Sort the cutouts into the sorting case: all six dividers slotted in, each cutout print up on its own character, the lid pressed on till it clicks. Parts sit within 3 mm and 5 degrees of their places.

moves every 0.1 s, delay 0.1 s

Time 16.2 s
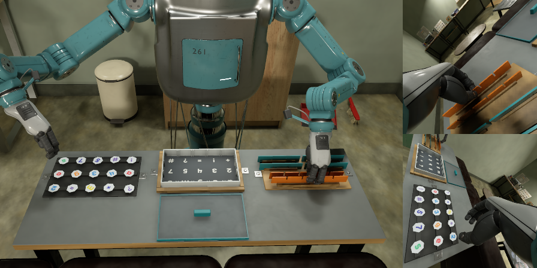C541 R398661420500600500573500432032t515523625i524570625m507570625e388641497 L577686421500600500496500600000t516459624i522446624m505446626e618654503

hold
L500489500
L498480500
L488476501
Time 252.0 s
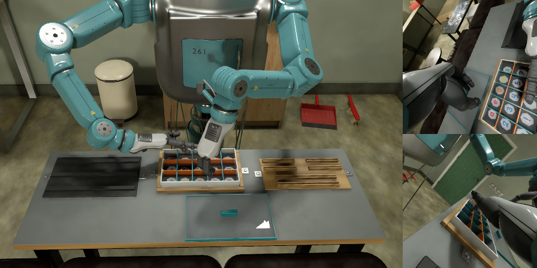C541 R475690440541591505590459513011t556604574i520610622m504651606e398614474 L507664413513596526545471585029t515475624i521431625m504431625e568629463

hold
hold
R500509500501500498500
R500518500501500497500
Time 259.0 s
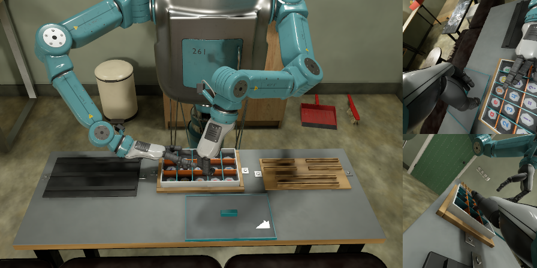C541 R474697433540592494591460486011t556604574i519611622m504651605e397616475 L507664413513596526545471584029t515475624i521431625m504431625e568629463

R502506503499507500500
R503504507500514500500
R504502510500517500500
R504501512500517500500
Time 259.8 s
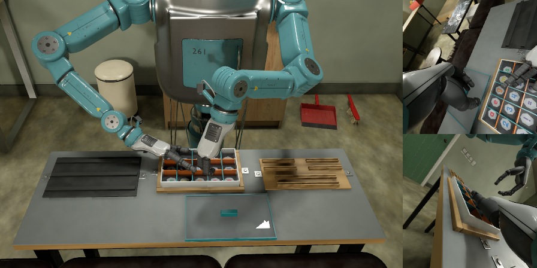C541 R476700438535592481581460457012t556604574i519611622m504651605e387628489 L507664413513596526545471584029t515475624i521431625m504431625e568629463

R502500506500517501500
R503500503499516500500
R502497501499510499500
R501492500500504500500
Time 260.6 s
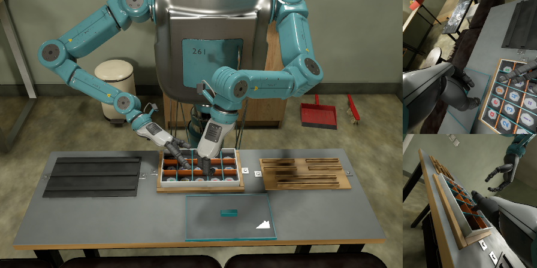C541 R477693441529592472566460436012t556604574i519611622m504651605e385639501 L507664413513596526545471584029t515475624i521431625m504431625e568629463

R497495510500483500500
R497499511500481500500
R498500510500482499500
R497501508501483499500
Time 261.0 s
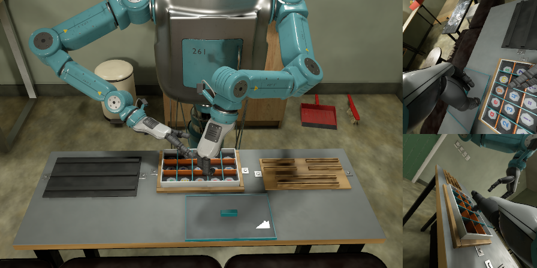C541 R476690445534592479579460453012t556604574i519611622m504651605e382628497 L507664413513596526545471585029t515475624i521431625m504431625e568629463

R496501506501487500500
Rm500502497
R500501502
hold
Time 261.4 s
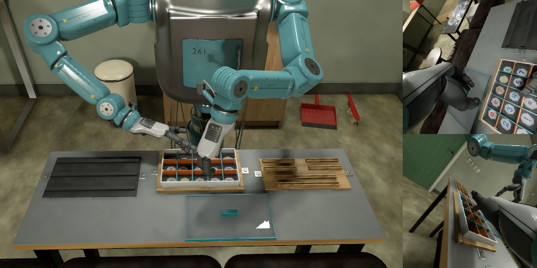C541 R475690448538591485586460468012t556604574i519611622m504651605e385614489 L507664413513596526545471584029t515475624i521431625m504431625e568629463

hold
R500500496500493501500e510486485
R499499492500486501500
R498499490500482501500
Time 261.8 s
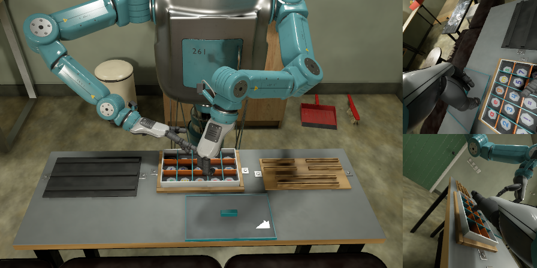C541 R475690448538592487587460470011t556604574i519611622m504650606e386613486 L507664413513596526545471585029t515475624i521431625m504431625e568629463

R498502492501483502500e525481474
R498510495501488502500e516499484
R499517497500494501500e508513492
R499519498500498500500e503519497
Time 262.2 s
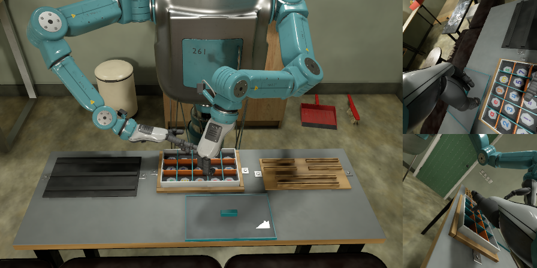C541 R475691445538592496592462491011t556604574i519611622m504650606e395605476 L507664413513596526545471585029t515475624i521431625m504431625e568629463

R500516498e500518500
R500512500e498515502
R500509501500501500500e497512504
R501505506500506500500e489510512
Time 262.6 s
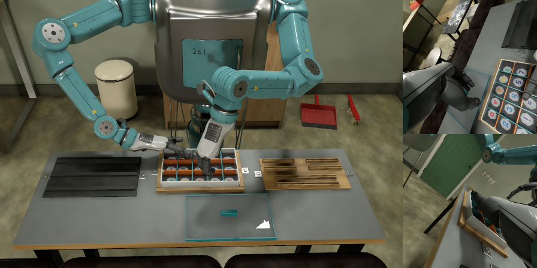C541 R474698444538592497592462492011t556604574i519611622m504650606e396612476 L507664413513596526545471584029t515475624i521431625m504431625e568630463

R501502511500512500500i500501500e482513520
R500501513500515500500e478516526
R499500511500515500500
R499500509500515500500
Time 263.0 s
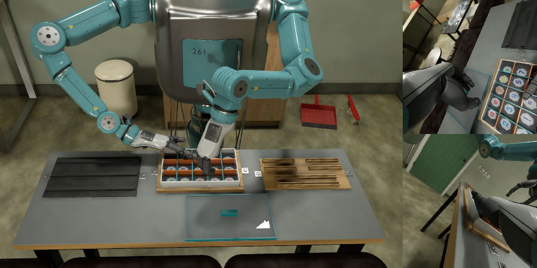C541 R475699448537592492590462479012t556604574i519612621m504650606e390617483 L507664413513596526545471584029t515475624i521431625m504431625e568630463

R501500507499515500500
R505500507499515500500
R506500507500514500500
R504497504500509500500
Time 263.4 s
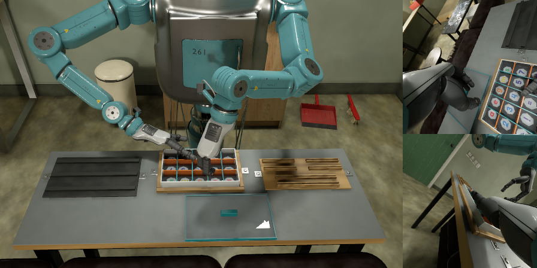C541 R476699451534592484584462460012t556604574i519612621m504650606e383628495 L507664413513596526545471584029t515475624i521431625m504431625e568630463

R501492501
R501484500
R500479499500501500500
R501481492500505500500
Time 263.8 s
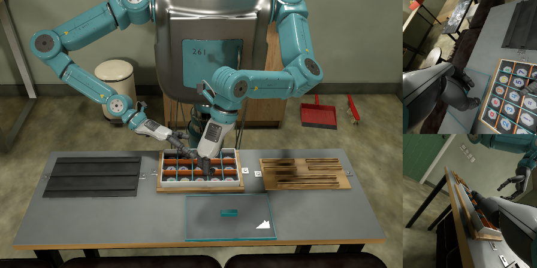C541 R476696451533593481580462454012t556604574i519612622m504650606e382630499 L507664413513596526545471584029t515475624i521431625m504431625e568630463

R502485483500509500500
R502493479500511500500
R502498480499511500500
R501501488499507499500
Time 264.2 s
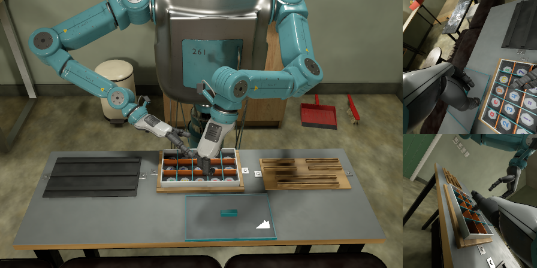C541 R477690446530593478575462445012t556604574i519612622m504650606e382630499 L507664413513596526545471585029t515475624i521431625m504431625e568630463

hold
R500500499500501500500
hold
hold
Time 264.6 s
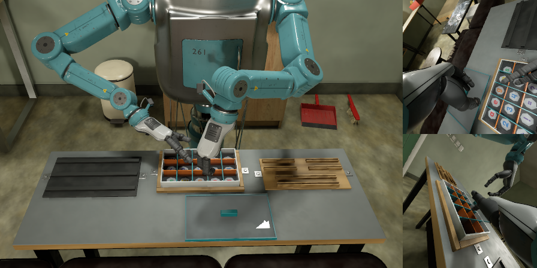C541 R477690442529592475571462440012t556604574i519612622m504650606e383633499 L507664413513596526545471584029t515475624i521431625m504431625e568630463

hold
Ri502499501
hold
hold
Ri501497501
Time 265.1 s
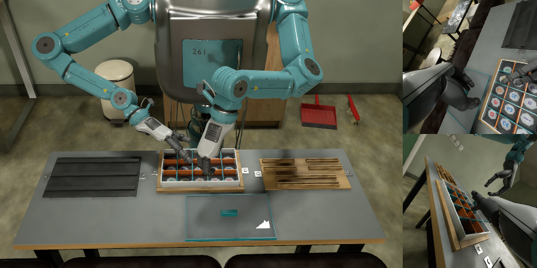C541 R477690442529592475570462440011t556604574i521610622m504650606e383633498 L507664413513596526545471584029t515475624i521431625m504431625e568630463

Ri500497501
Ri500498501
hold
Ri500501500
Ri500501500
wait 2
R501496499503500504500
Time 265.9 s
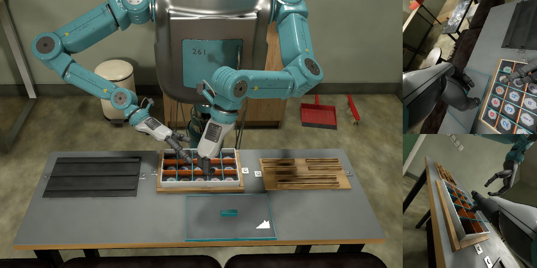C541 R477690442529592475570462440008t556604574i521605624m504650606e383633498 L507664413513596526545471584029t515475624i521431625m504431625e568630463

R502491498506499508500
R502489498508499510500
R501490498508500509500
R501493499506500506500
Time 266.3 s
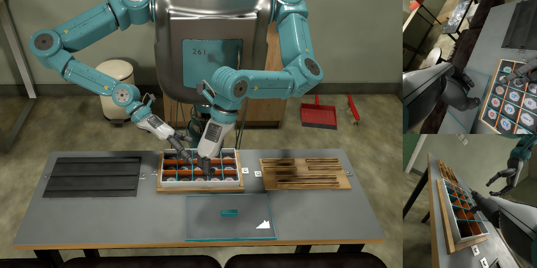C541 R477687442521596482574473438008t556604574i521605625m504650606e385628493 L507664413513596526545471585029t515475624i521431625m504431625e568630463

hold
hold
hold
hold
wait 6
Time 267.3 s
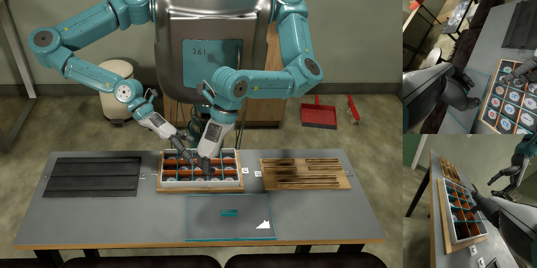C541 R477686442516598487575480437008t556604574i521605625m504651606e386625490 L507664413513596526545471584029t515475624i521431625m504431625e568630463

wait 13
R500506500499500499500
R500512500497500497500
R499517500496500496500
R499519500496500495500
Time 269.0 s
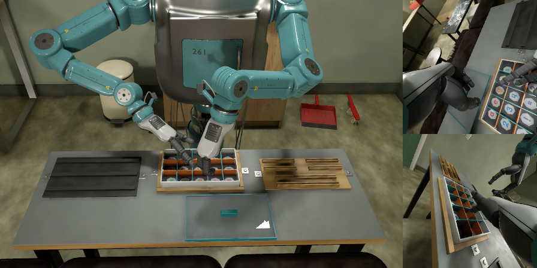C541 R477689442518597485575476438008t556604574i521605625m504651606e386627491 L507664413513596526545471584029t515475624i521431625m504431625e568630463

R500517499497500496500
R500514500497500497500
R500511500
R501508501499501499500
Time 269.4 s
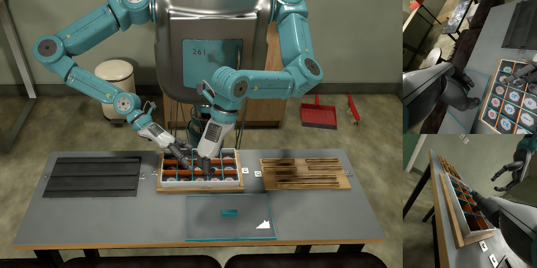C541 R477696442523595480573470439008t556604574i521605625m504651606e386633494 L507664413513596526545471584029t515475624i521431625m504431625e568630463

R504505502500507500500
R507502504500513500500
R508501505500516500500
R508500503500516500500
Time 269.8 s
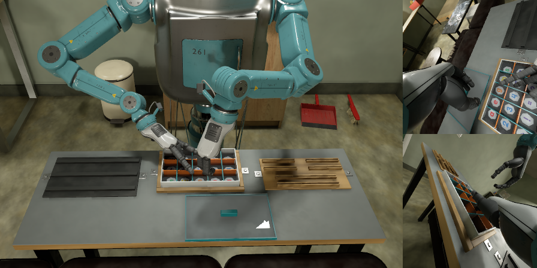C541 R479697443521595477565469431009t556604574i521605624m504651606e387639496 L507664413513596526545471584029t515475624i521431625m504431625e568630463

R506496501500510501500i501501500
R503492501
R500485500
R498480500
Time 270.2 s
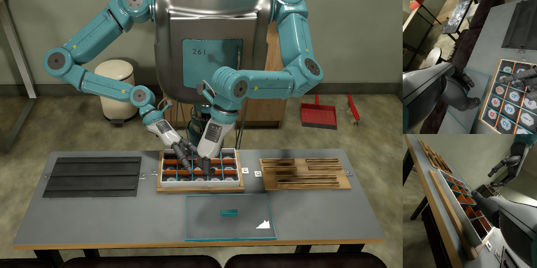C541 R481695443518595475556470423009t556604574i522606624m504651606e390644497 L507664413513596526545471584029t515475624i521431625m504431625e568630463

R491480497500496500500i499499500
R483485495500491500500
R475493493501486500500
R471498492501484500500i500499500
